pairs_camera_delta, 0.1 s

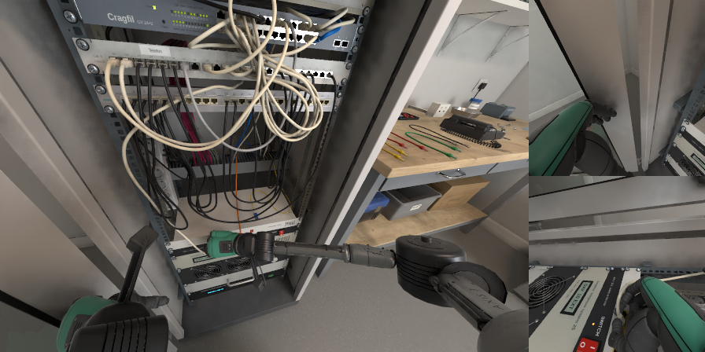R -160 231 604, -33 14 93, -94 6 -34, 0, tips 15 35 106, 19 54 107, 6 44 64, -9 41 57, -21 40 52. L -249 233 324, -8 46 88, 100 1 9, 96, tips 15 12 123, 21 -106 124, 4 -106 125, -13 -107 122, -28 -104 102. Camera 1169, 9 -80 -60

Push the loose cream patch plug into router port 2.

R: position x=-2 y=-7 z=+7 rotation rx=+0.2 ry=-0.4 rz=+0.0 thumb thumb_x=+6 thumb_y=+25 thumb_z=-17 index index_x=+5 index_y=-20 index_z=-16 middle middle_x=+0 middle_y=+1 middle_z=-2 ring ring_x=-1 ring_y=+1 ring_z=-1 little little_x=+0 little_y=+1 little_z=-1 | L: position x=+0 y=+0 z=+1 rotation rx=-0.1 ry=+0.0 rz=+0.0
